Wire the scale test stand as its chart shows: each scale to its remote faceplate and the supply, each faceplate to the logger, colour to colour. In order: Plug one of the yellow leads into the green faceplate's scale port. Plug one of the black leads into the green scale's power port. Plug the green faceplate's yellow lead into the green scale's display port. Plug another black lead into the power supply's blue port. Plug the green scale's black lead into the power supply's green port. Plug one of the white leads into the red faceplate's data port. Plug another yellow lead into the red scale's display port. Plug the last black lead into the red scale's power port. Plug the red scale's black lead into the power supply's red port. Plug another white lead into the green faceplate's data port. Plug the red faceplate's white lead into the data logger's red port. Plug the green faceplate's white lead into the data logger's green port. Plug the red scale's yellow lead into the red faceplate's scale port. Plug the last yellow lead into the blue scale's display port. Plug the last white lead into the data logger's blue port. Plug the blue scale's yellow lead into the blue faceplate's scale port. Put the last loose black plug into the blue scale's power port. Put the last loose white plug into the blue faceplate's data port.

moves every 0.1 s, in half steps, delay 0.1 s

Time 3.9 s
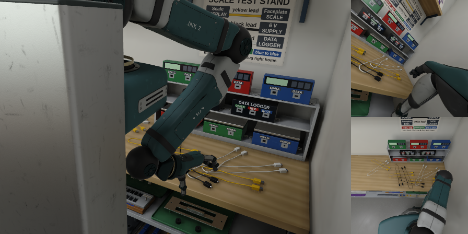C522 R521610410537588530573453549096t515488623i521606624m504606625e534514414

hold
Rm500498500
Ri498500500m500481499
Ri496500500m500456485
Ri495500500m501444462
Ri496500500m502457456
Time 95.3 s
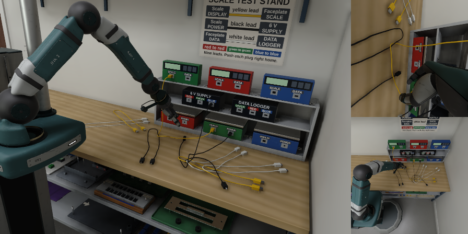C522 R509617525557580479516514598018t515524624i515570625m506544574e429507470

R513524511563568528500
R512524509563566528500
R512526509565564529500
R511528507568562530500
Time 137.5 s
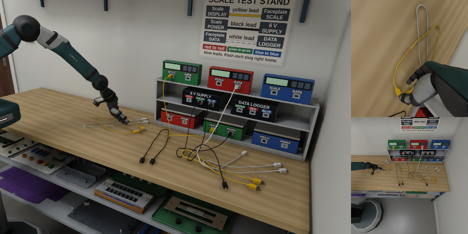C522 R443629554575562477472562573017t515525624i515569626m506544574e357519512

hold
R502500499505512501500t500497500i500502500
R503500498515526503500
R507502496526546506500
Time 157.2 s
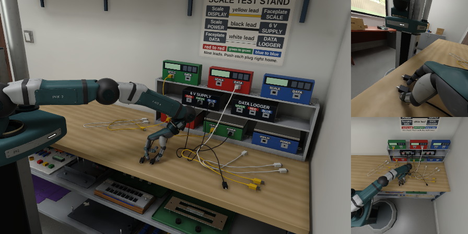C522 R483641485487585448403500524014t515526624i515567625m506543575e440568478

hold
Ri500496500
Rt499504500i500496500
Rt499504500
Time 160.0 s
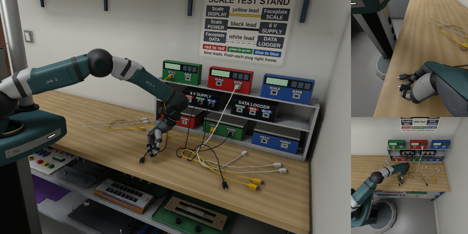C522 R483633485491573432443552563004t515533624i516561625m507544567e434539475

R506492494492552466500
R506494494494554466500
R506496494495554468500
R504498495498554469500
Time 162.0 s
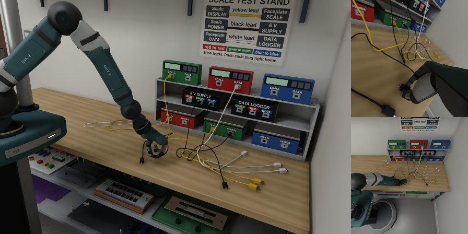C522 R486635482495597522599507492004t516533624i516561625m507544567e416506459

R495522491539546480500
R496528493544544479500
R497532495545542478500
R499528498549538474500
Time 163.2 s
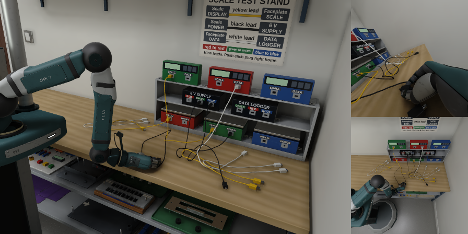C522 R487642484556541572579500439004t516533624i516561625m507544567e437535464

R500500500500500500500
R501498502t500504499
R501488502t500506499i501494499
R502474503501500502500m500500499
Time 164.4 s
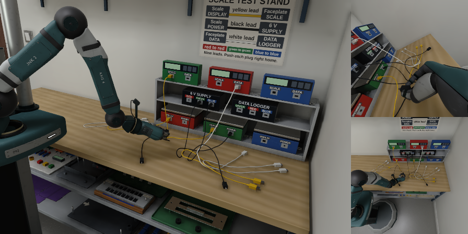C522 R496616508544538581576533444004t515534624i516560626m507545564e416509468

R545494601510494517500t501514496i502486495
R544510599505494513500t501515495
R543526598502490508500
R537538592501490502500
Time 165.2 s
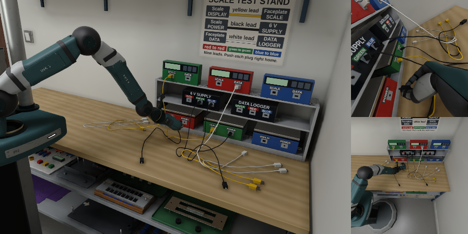C522 R512625546530538587577544454003t515534624i516560625m507545563e424526484

R514524540
R511520535502496499500t501511497i502489497
R509514523t501507498i501493498m500500499
R504508511t501506498i501494498m499500500
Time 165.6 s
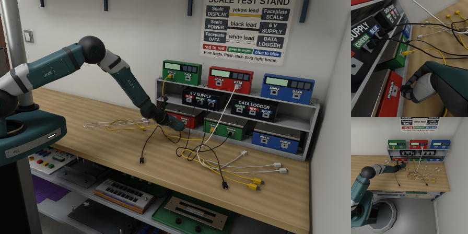C522 R514629554528538588579543457004t515534624i516560626m507545563e426533488

R501504506m500500501
hold
hold
hold
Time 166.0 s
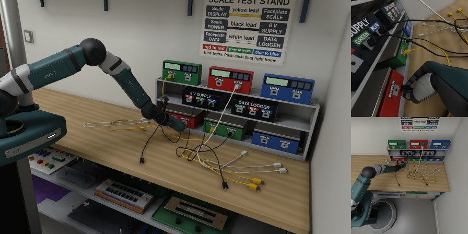C522 R515630554528538588579543457004t515534624i516560625m507545564e426534488

hold
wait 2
R502500503494498501500
R504498507490494503500
R505498509490494503500
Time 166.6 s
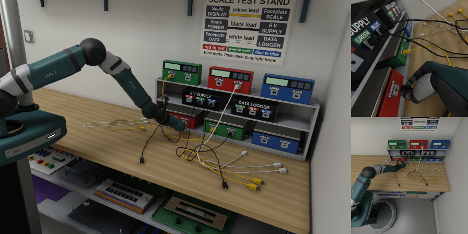C522 R515630555525542587579543457004t515534624i516560625m507545564e426534488

R505498509492494502500
R502500508494496501500
R503500505
R503500505
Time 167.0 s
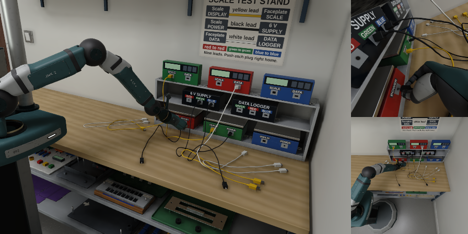C522 R516630557523546586580542457004t515534624i516560625m507545564e426535489

R503500505
R503500505
R503500505
R503500505
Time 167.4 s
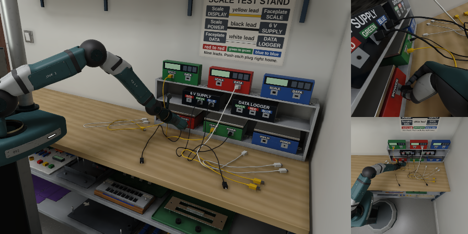C522 R516630558522546586580542457004t515534624i516560625m507545564e426536489

R502500503500500500500t500507498i501492498
Rt501509498i502491497
Rt501510498i502489497m500500499
Rt502511497i502488496
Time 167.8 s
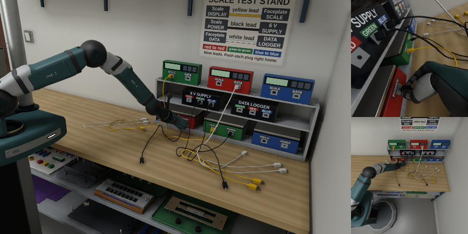C522 R516630558522546586580542457004t514534624i516560625m507545564e426536489

Rt502513496i502487496
Rt503517494i503483494
R500498507502500499500t504526490i505475489
R499498510503500498500t504527488i505473487
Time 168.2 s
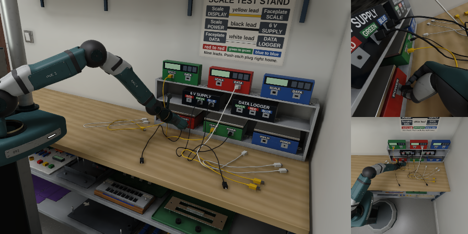C522 R516630558522545586580542457002t515535624i516560625m507545563e426536489

hold
hold
R501498509t504526489
R503498512
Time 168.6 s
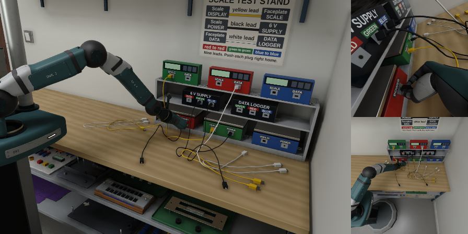C522 R516630559523544587580542458002t515536624i515560625m507545563e426536490

R502500515
R503498517502498499500
R504498519
R503498517
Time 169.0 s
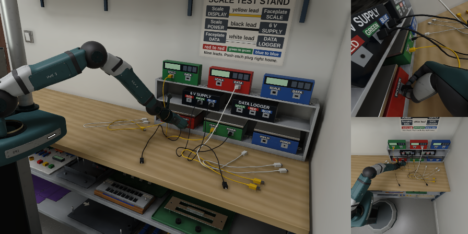C522 R517630560522544587580542458002t515536624i515560625m507545563e426537490

hold
hold
R503500510t503520493i504479492
R503500505t501507498i501493498
R503500505500500500500t500499500i500501500
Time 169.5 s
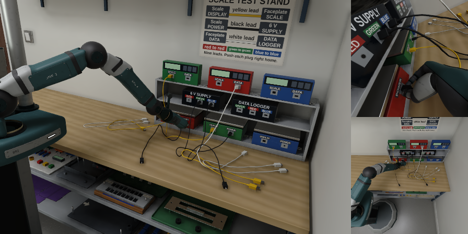C522 R517630560522544587581542458003t515535624i516560625m507545563e426537490

Rt500497500i499503500
Rt500495500i500505500
R501500502t501497500i500501500m500500502
R498496492t500492500i500506500
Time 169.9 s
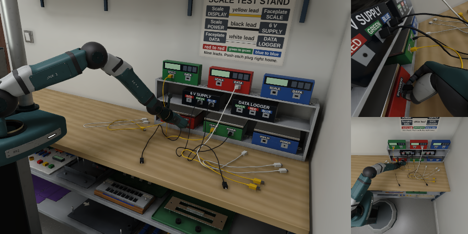C522 R517630561522544587581542458009t514531624i515565625m507545563e426538491

R494492482500502500500t501493500i500504500m500499507
R488486472m500500505
R483482463502504499500m499500506
R477478453500504500500m499500502
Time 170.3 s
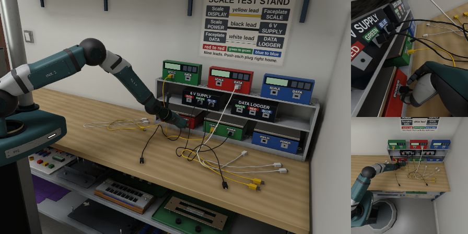C522 R515627555524544587580542457017t515525624i515569625m507544569e425532488

R472472444500504500500m500500502
R468464433500506500500m500500502
R465460423500508500500
R463458420500508500500m500500502
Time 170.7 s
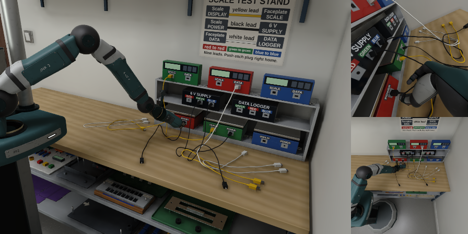C522 R509620541528544585578542453017t515524624i515569625m506544572e420520481

R466460421499510503500t500499500i500501500m500500502
R468470433500512512500
R471480445501516522500
R466492450502522540500m500500501
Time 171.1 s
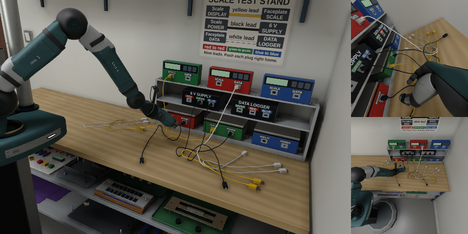C522 R502613526533546583569548446018t515524624i515570625m506544574e414508473

R459500450501532557500
R456508447500540567500
R456514447494548570500
R457518446490552571500
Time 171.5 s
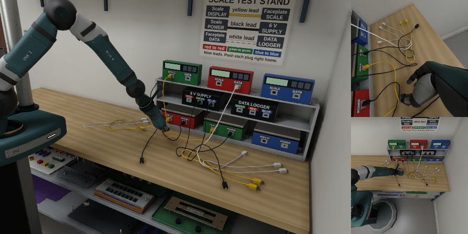C522 R492615514531560573523570433019t515524624i515570625m506544574e408503469

R457518446485554569500
R457518446479556568500
R458520448474556563500
R458520451468556560500
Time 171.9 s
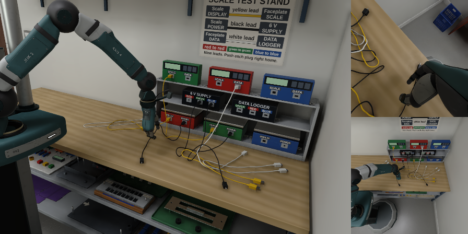C522 R482620502523583552460556427019t515524624i515570625m506544574e413507469

R458520451464554558500
R461520453461550553500
R464518458460544546500
R473512469469530534500
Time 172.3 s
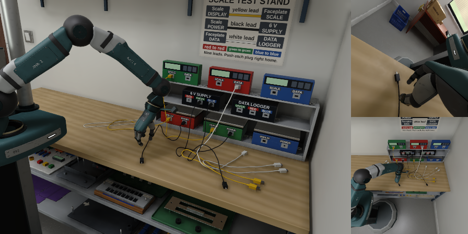C522 R473625490501598521420514441019t515524624i515570625m506544574e424519472

R485508481480518521500
R492504491490510510500
R495504496496504505500
hold
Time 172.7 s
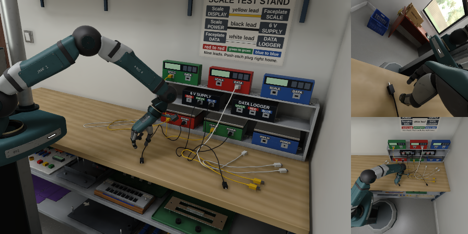C522 R470626487493599512415500448019t515524624i515570625m506544574e427523472

hold
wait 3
R502506499
R501516497
R502530496
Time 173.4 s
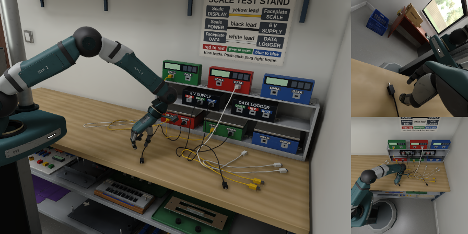C522 R470627487493599512415500448019t515524624i515570625m506544574e428524472

R504540495500502500500
R506544494
R505544493500502500500
R503536494
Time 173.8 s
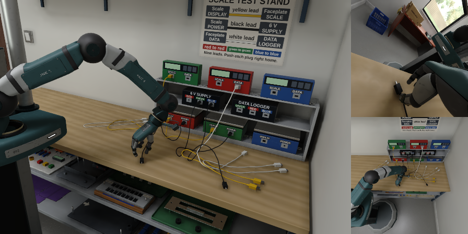C522 R471637485492599512414499449019t515524624i515570625m506544574e431530473

R502526496
R502516499
R500508500
hold
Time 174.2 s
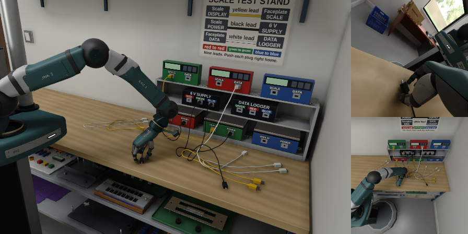C522 R471641485492599512414500449019t515524624i515570625m506544574e433533473

R500502500
Rt500504500i500495500
hold
hold
Rt500503501i500494500
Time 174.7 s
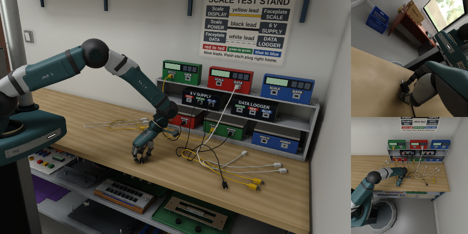C522 R471641485492599512414499449014t515527624i515568626m506544574e433533473

Rt500503501i500494500
Rt500503500i500494499
Rt500505500i501492500
Rt500506500i501494500
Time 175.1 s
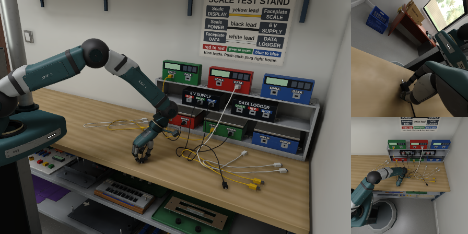C522 R472641485493599512414500449008t515530625i515562626m506544574e433533473

R499502498t500503500i500499500
Rt501505498i501495498m500500499
Rt501510496i502490496m500500497
Rt502515495i503485495
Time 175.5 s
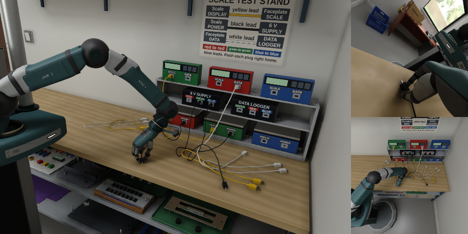C522 R471641485493599512414500449006t515532624i516560625m506544573e433533473

Rm500500497
Ri502486495m500500497
Rm500500497
Rm500500497
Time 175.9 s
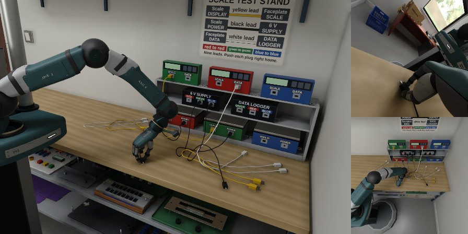C522 R471641485492599512414500449004t514532624i517559625m506544570e433533473

Rm500500497
R500500500501500497500t503512496i501489496m500500497
R500496500506496494500t503510497i501491497m500500497
R501492497514490488500t502507498i500494498m500500497
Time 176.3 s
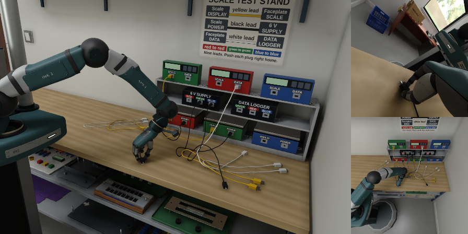C522 R472641485494599514414502448005t515532624i516559625m507544566e432531472

R502484496523480475500t502503499i500498499
R502480496531472466500m500500501
R502480496531466459500
R502482496529462455500m500500503
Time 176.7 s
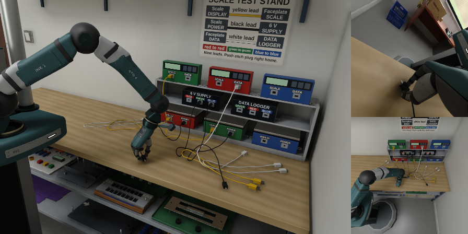C522 R473637485513593534430533436006t516531624i516560625m507544565e424516468

R503486498526460453500
R505490497522458450500
R508494498518458451500
R508496498512460449500
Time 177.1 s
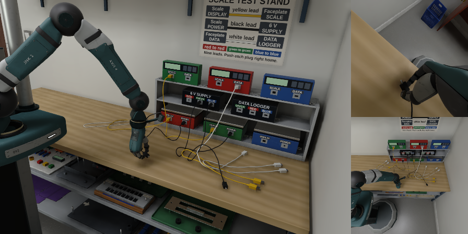C522 R475634485529577556470563428006t516532624i516560625m507544567e414505463

R506502499508460447500
R506506499505460444500
R509508499500462444500
R511510498495464443500
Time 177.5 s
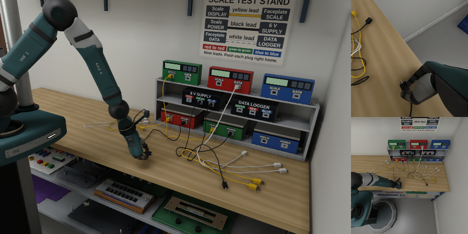C522 R477635486539561569520567429006t516532624i516560625m507544567e413504461

R511514498492466442500
R509518499487468443500
R507522500484470440500
R508526502483474438500
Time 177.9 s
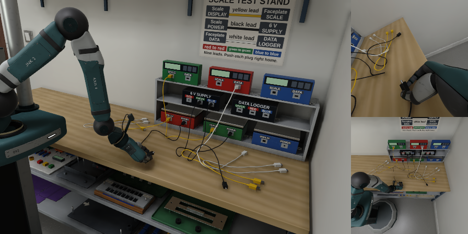C522 R479637486545550574562542434006t516531624i516560625m507544567e423514463

R508526502482478441500
R506524503481482447500
R504518502486488460500t498504499m500500501
R503512501491494473500
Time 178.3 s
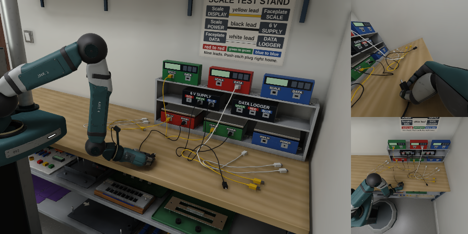C522 R480641487552543574580506440007t519531624i516561625m507544567e434532466

R503508501
hold
R503506501500500500500t495504499i501495499
hold
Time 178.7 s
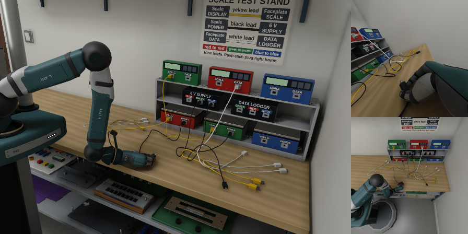C522 R480641487554541574581500441007t519530624i516560625m507544568e436535466

hold
R500500500500500500500
hold
hold
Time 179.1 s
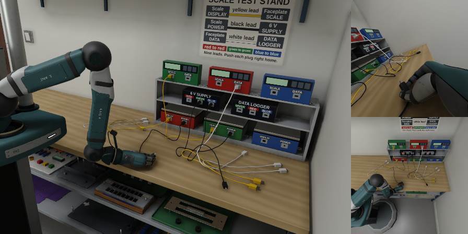C522 R480641487554541574581499441007t517530624i516560625m507544568e436534466

hold
hold
hold
R500500500
